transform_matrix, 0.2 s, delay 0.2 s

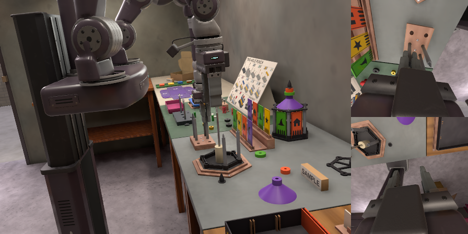R 334 -228 296, 0 0 -100, 14 -99 0, 52. L 352 230 108, 0 0 -100, -100 -9 0, 10. Base. Camera 250 -988 475, -2 96 -27, 99 -1 -11
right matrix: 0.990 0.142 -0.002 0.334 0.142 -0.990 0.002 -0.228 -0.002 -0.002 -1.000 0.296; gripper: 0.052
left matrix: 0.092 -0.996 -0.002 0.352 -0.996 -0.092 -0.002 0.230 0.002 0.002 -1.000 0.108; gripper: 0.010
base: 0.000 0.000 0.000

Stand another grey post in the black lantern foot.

right matrix: 0.990 0.142 -0.002 0.333 0.142 -0.990 0.003 -0.228 -0.001 -0.003 -1.000 0.297
left matrix: 0.076 -0.997 0.001 0.347 -0.997 -0.076 -0.001 0.196 0.001 0.000 -1.000 0.169; gripper: 0.000
